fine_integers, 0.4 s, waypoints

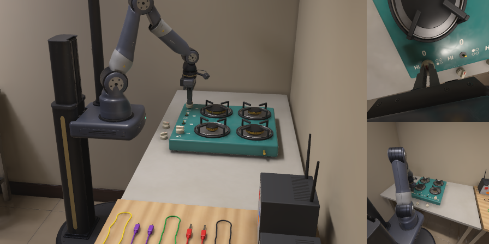R 384 155 939, -1 0 -100, -1 -100 0, 10. Base. Camera 634 -1807 1650, -13 91 -38, 99 14 0
38448,15523,93921,31390,-103,-83,995,0,0,0

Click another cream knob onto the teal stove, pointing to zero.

38347,15499,93024,31396,-105,-109,1,0,9,0
